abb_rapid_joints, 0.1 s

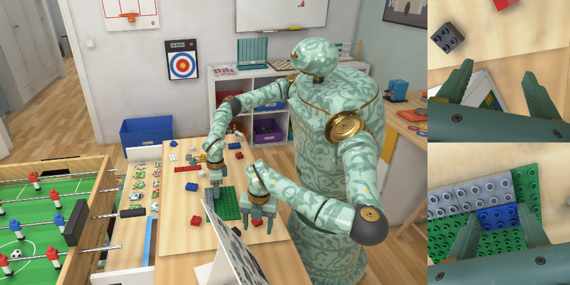R joints 95 -2 -94 71 -129 101 -135, 525 67 40, 0 0 -100, -4 -100 0, 47. L joints 64 70 -54 127 117 -117 -22, 419 317 76, 0 0 -100, -92 39 0, 64. Torso joints 200. Base. Camera 603 981 780, -7 -87 -49, -99 11 -4
T_ROB_R: MoveAbsJ [95.2,-2.4,-93.6,70.8,-129.5,100.9,-134.9], vmax, fine, tool0;
T_ROB_R: g_MoveTo 46.6;
T_ROB_L: MoveAbsJ [64.1,70.0,-54.5,126.8,116.7,-116.6,-21.6], vmax, fine, tool0;
T_ROB_L: g_MoveTo 63.6;
Set_torso [200.0];
Set_base [0.0,0.0,0.0];

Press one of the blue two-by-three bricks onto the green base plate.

T_ROB_R: MoveAbsJ [94.0,-2.7,-94.2,69.8,-129.8,99.8,-134.9], vmax, fine, tool0;
T_ROB_R: g_MoveTo 36.6;
T_ROB_L: MoveAbsJ [64.2,69.9,-54.5,126.6,116.8,-116.7,-21.7], vmax, fine, tool0;
